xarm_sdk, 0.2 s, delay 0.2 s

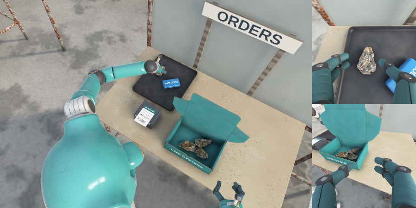R 495 -255 1005, 49 72 -50, 83 -56 0, 50, tips 0 -34 145, 12 33 147, -12 33 147. L 538 550 862, 46 44 -77, 58 -81 -11, 70, tips 0 44 145, 12 -43 146, -12 -43 146. Base. Camera 82 -283 2031, 25 44 -86, 91 -40 5
right.set_servo_cartesian([494.6, -255.1, 1004.5, 179.9, -59.8, 56.0])
right.set_gripper_position(334)
right.move_thumb(0.0, -34.1, 145.5)
right.move_index(11.5, 32.6, 146.8)
right.move_middle(-11.5, 32.6, 146.8)
left.set_servo_cartesian([538.2, 549.8, 862.1, -172.2, -38.9, 30.9])
left.set_gripper_position(469)
left.move_thumb(0.0, 43.8, 145.2)
left.move_index(11.5, -43.0, 146.4)
left.move_middle(-11.5, -42.8, 146.4)
base.move(0.0, 0.0, 0.0)

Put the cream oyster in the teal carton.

right.set_servo_cartesian([494.6, -255.0, 1004.6, 179.9, -59.9, 56.0])
right.set_gripper_position(337)
right.move_thumb(0.0, -34.5, 145.7)
right.move_index(11.5, 33.4, 146.7)
right.move_middle(-11.5, 33.4, 146.7)
left.set_servo_cartesian([541.2, 544.8, 829.5, -172.2, -38.9, 26.8])
left.set_gripper_position(397)
left.move_thumb(0.0, 38.2, 145.2)
left.move_index(11.5, -38.2, 146.4)
left.move_middle(-11.5, -37.9, 146.4)
base.move(-0.1, 0.0, 0.0)
